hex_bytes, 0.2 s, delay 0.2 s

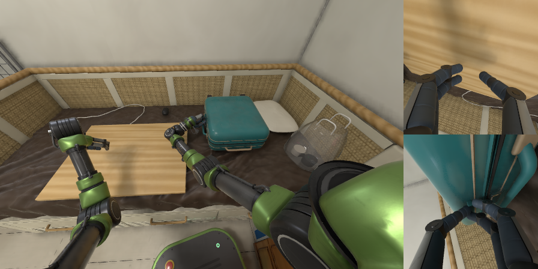R 15 571 687, 73 26 63, -32 95 -2, 0, tips 0 -8 144, 12 11 147, -12 -2 144. L -524 561 442, 18 90 40, -97 22 -8, 30, tips 0 24 145, 12 -23 146, -12 -23 146. Base. Head -18 46. Camera 701, 0 72 69, 100 0 0

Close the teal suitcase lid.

7F67FE7F2800800800FED8007818328008F087180084E823800800800800800800C2C800800800800800800800800800800800800800800
